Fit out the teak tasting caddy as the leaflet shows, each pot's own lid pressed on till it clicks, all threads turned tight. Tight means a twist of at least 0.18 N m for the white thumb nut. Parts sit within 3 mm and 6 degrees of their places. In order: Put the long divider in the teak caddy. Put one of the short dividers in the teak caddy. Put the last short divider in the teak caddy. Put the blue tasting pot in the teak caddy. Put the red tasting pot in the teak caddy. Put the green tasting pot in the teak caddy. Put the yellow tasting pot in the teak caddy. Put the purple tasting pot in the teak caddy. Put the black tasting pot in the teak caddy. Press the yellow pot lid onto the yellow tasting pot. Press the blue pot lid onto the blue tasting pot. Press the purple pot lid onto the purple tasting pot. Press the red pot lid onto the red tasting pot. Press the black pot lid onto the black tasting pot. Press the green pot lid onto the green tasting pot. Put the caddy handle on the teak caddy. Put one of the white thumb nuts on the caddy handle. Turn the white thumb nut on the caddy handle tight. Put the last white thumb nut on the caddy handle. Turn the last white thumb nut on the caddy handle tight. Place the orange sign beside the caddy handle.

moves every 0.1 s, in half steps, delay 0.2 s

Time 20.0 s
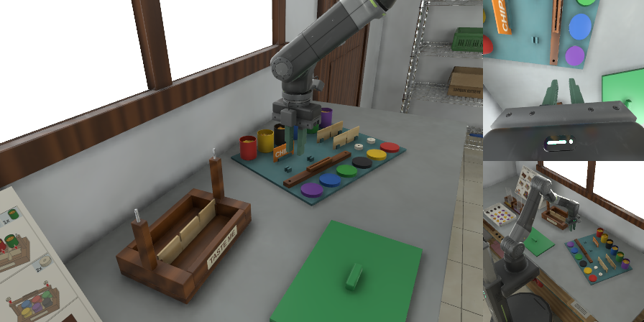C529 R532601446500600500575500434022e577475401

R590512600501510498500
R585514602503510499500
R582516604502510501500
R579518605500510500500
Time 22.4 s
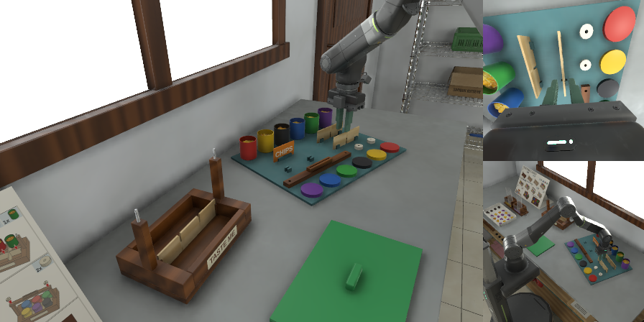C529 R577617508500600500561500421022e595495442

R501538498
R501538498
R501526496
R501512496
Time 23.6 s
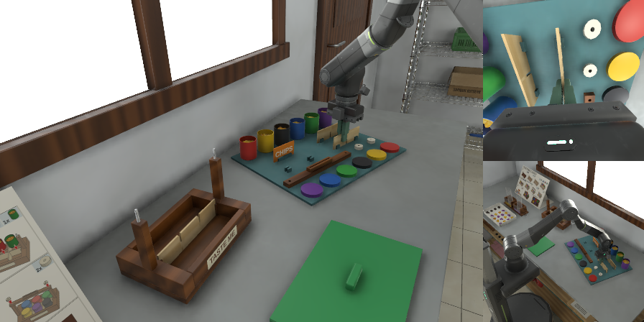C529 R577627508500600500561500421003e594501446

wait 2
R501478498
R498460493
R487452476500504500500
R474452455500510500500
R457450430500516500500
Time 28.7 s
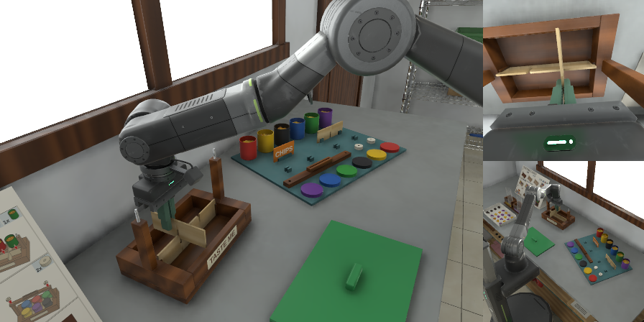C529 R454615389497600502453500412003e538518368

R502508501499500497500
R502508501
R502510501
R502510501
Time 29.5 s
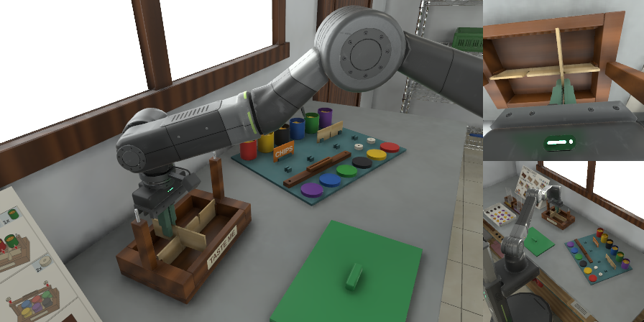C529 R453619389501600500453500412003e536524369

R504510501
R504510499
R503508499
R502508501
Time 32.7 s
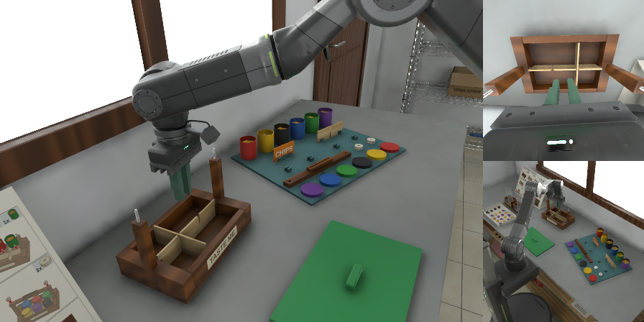C529 R464598397500600500461500408016e545505372

R600468578501478498500
R600476582501478498500
R598482584500478500500
R597488586500478500500
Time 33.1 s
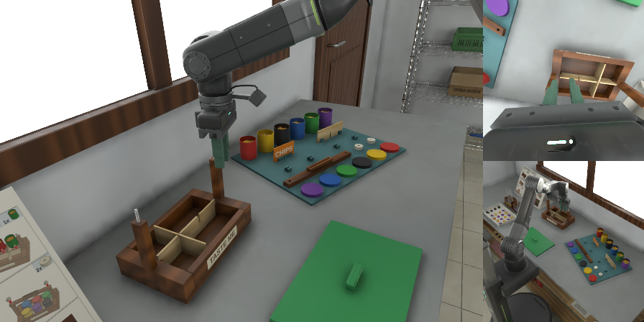C529 R485590413500600500477500403022e558487380

R597494586501480498500
R594498589501480498500
R591500590500478500500
R590504592500478500500
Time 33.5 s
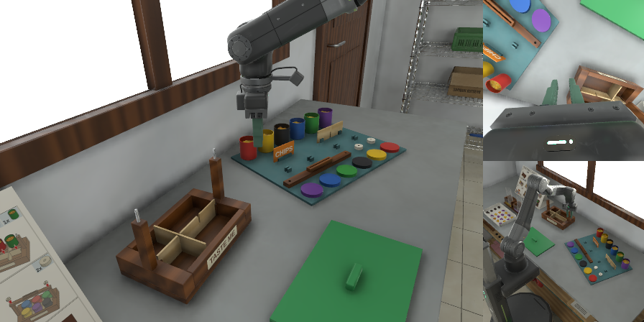C529 R508588434500600500495500400022e572476392

R588506593500480500500
R585510594501480498500
R583512595503478499500
R582514597502478501500
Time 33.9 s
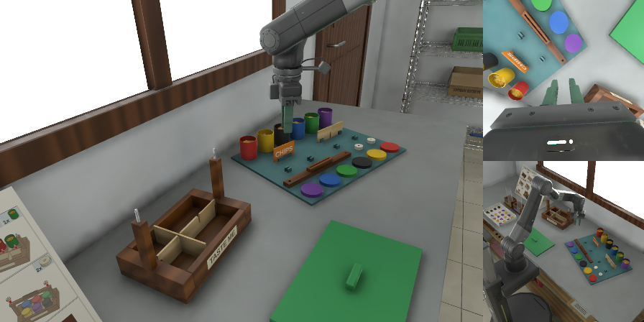C529 R527589455500600499510499401022e579475403

R580516598500478500500
R577518600501480498500
R574522601503480499500
R572524602502478501500
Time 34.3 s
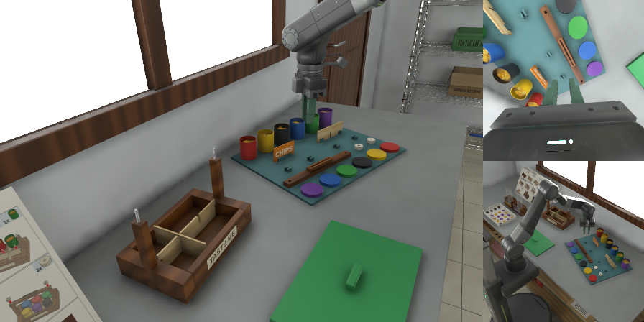C529 R544593476500600499527499404022e585478416

R569526603500478500500
R567528603500478500500
R566532602502478501500
R561536602503478499500
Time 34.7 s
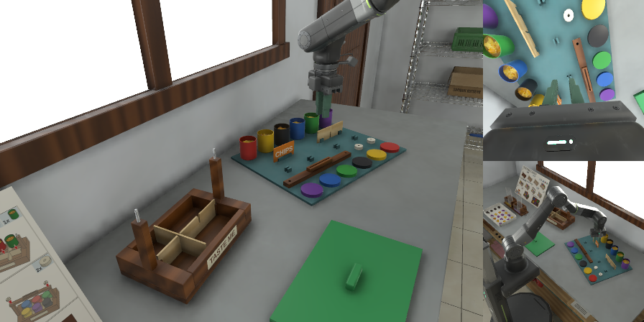C529 R559599499500600499542499409022e590486431

R557540601503478499500
R552546593502480501500
R546548580502482501500
R531546556502488501500
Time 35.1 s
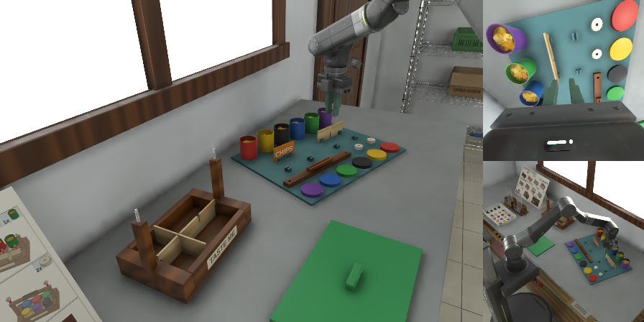C529 R572608521500600499556500417022e595500446

R516538531500494500500
R507520511
hold
hold
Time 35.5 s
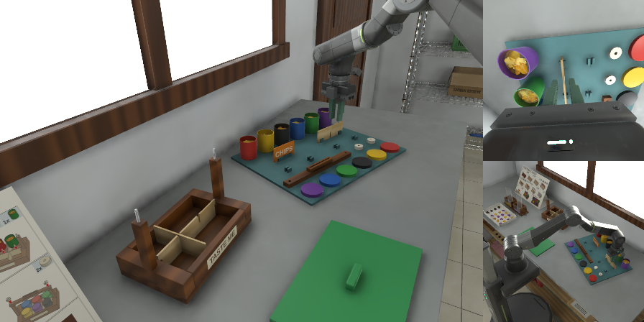C529 R576617530500600499561499421022e596511453

hold
hold
R499498497
R498498495
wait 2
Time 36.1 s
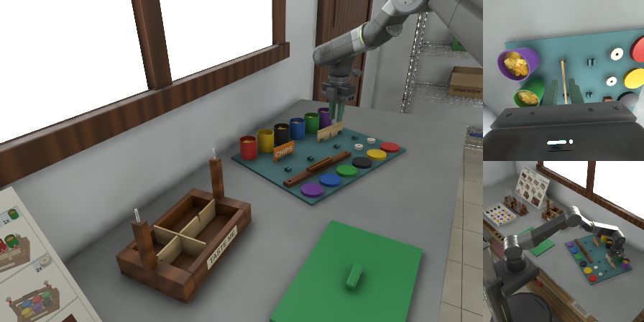C529 R576617530500600499561500421022e596511453

hold
R501514496
R501530496
R501540496
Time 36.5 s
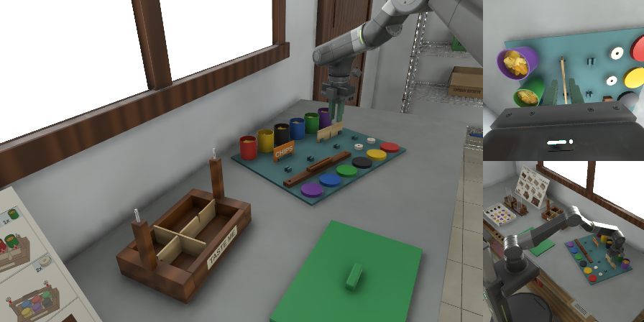C529 R576618530500600500561500421022e596511453

R499540497
R499528497
R501510498
R501502496502500501500
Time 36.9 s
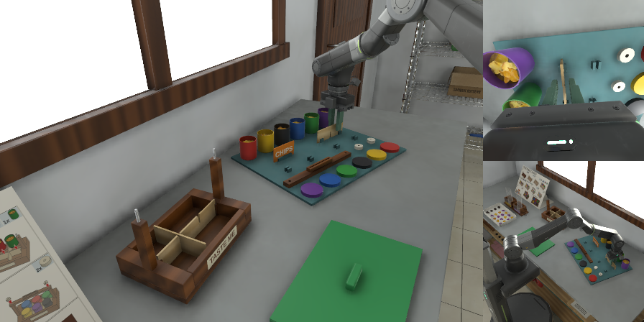C529 R576626529500600499561500421022e595516455

R501500496
hold
R501496498500500500478
hold
R501498498
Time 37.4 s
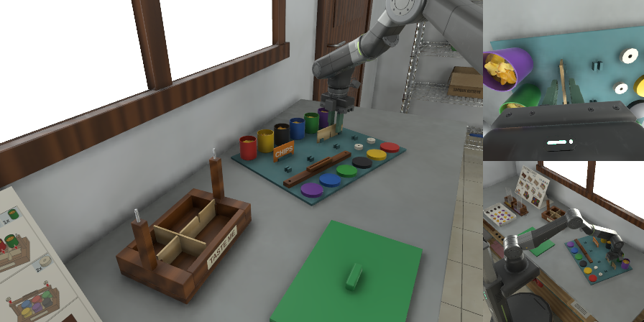C529 R576626529500600500561500421022e595516455

hold
hold
hold
hold
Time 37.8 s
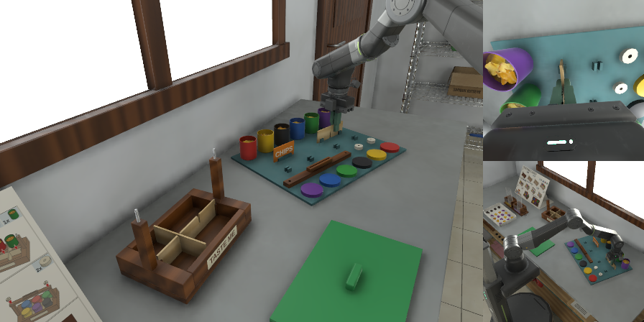C529 R576626529500600500561500421003e595516455

hold
R501478498
R501458498
R499442496
R495438490
R480440474500506500500
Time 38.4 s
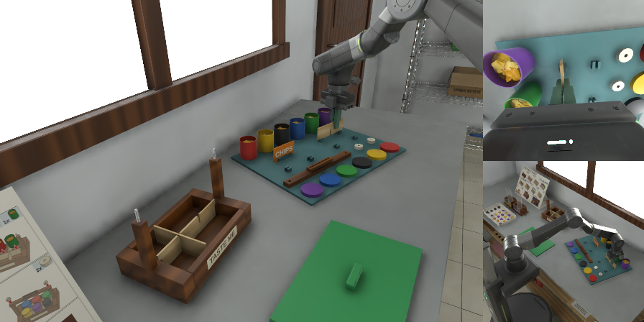C529 R576621529500600500561500421003e596511453

R464446453501514498500
R446446430501520498500
R434442413500522500500
R429440407500524500500
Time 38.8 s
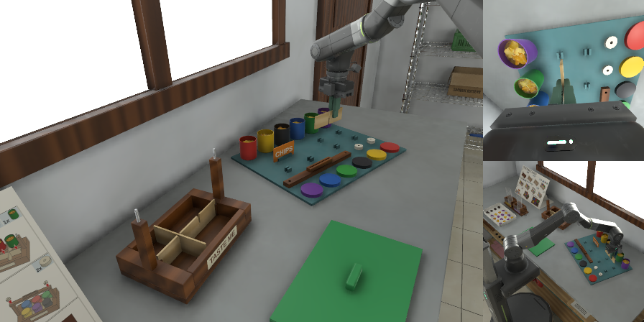C529 R570609522500600500555500417003e593500445

R428442404500524500500
R426446404497524501500
R426448404497522501500
R426450404500522500500
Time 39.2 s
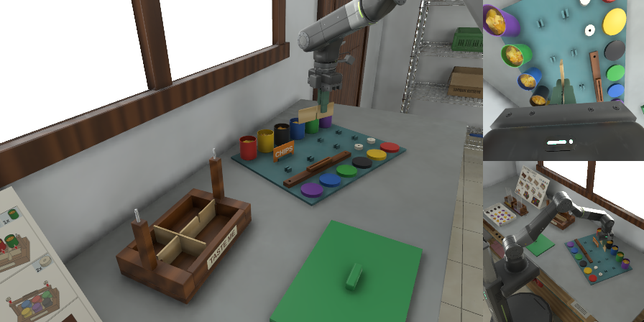C529 R554597503500600501540501408003e588487430

R424452403500524500500
R424454403500524500500
R424456403500524500500
R423460400497522501500
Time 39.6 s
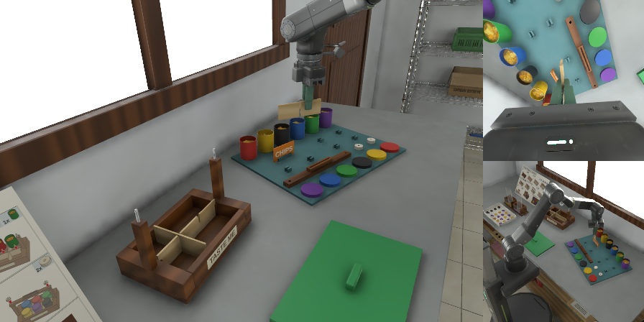C529 R540588484500600501525501403003e584480418

R423464400497522501500
R423466400500524500500
R422468398500524500500
R422474398499524502500
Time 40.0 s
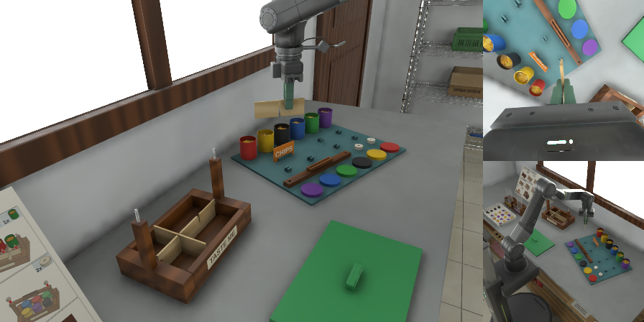C529 R521578461500600500506500400003e579475402

R421482400499524502500
R421488400500524500500
R420494397500526500500
R422506398499526502500
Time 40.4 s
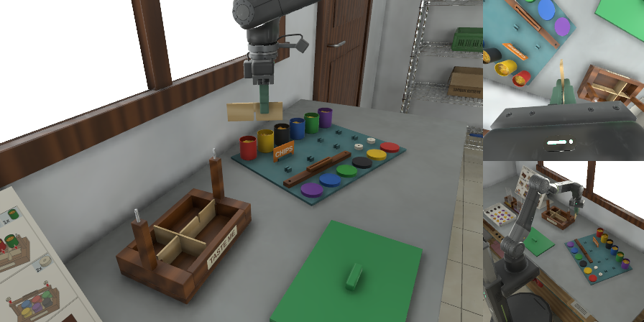C529 R504573439500600501487501401003e572475391

R423518400497526501500
R426536404497524501500
R430552409499524502500
R441576422499522502500
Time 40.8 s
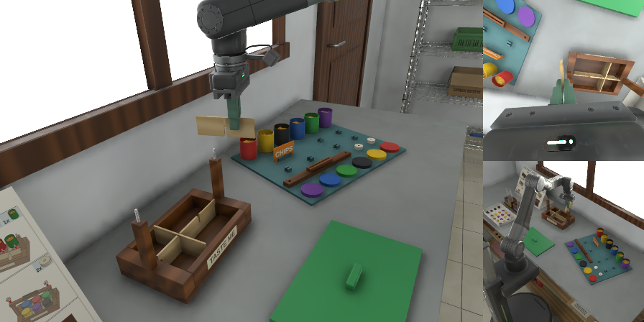C529 R486576417501600500468500405003e562482381

R452594438499518502500
R470606460500512500500
R483604475500506500500
R493582489
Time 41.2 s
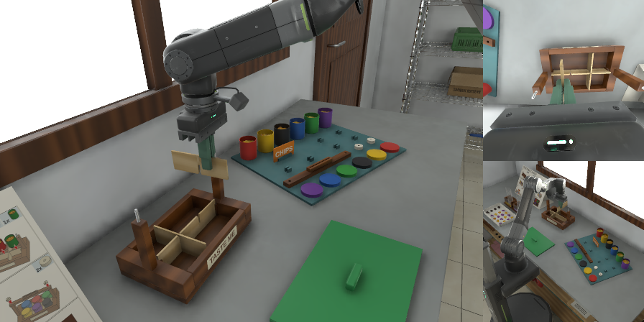C529 R474594401501600500455500411003e551495375

R499556497
R504528501
hold
hold
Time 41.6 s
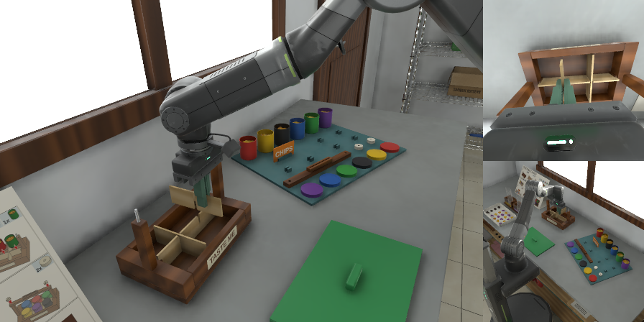C529 R472609399501600500453500412003e547501374

hold
hold
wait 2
R505498504
hold
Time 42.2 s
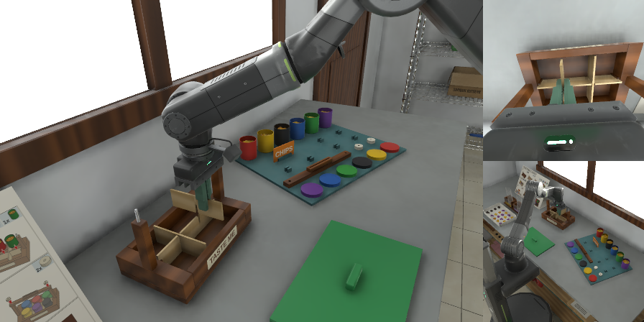C529 R472611399501600500453500412003e546502375

hold
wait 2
R503504499
R503508499
R503510499497500497500
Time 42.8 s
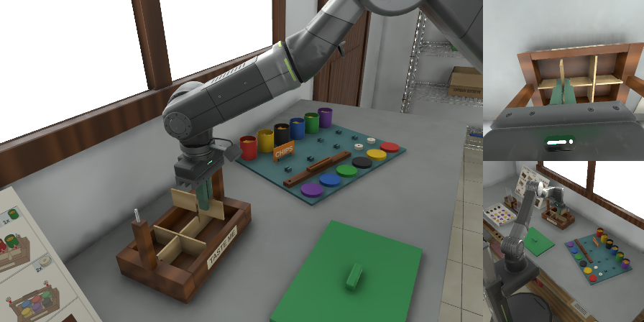C529 R472611399501600500453500412003e546502375

R504508499496500494500
R502510501
R501508503
R501504503
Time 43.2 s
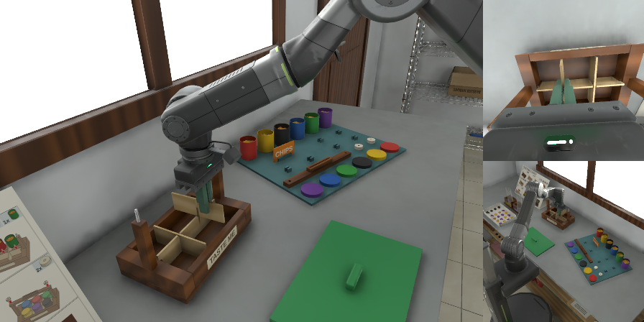C529 R473613399503600498453500412003e545504375

R501500503
R502504501502500505500
R502508501504500508500
R503508499
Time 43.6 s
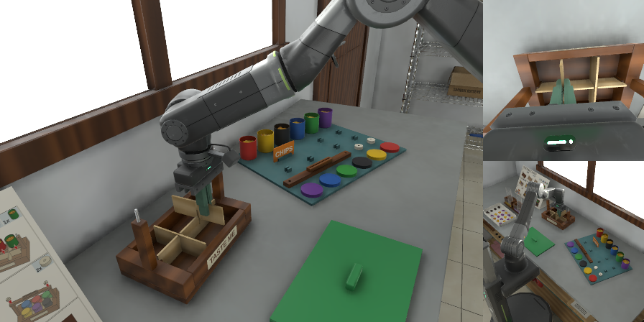C529 R472615399503600498453500412003e545505375

R503508499
R504510499
R504510501
R504510501
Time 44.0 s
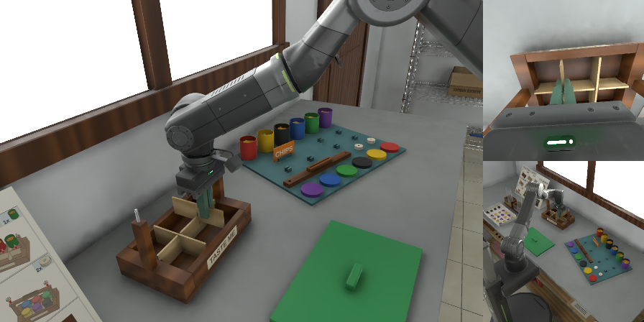C529 R472617399500600500453500412003e545505375

R502510501
R502510501
R503510499
R503508499
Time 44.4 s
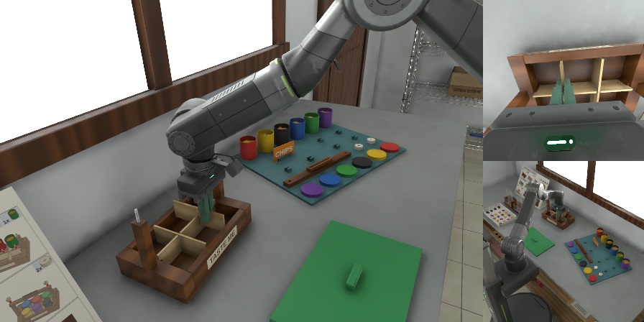C529 R472619399500600500453500412003e544506375

R502508501
R504510501
R504510501
R502508501
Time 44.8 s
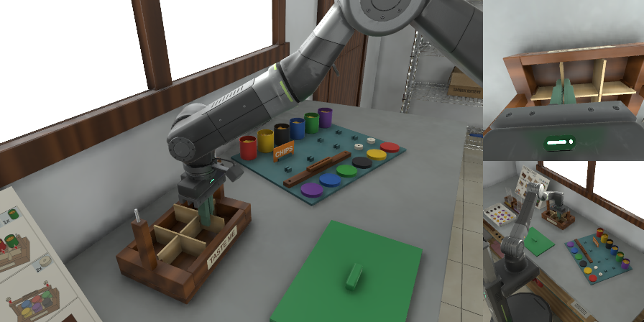C529 R472622399500600500453500412003e543508375

R502508501
hold
hold
hold
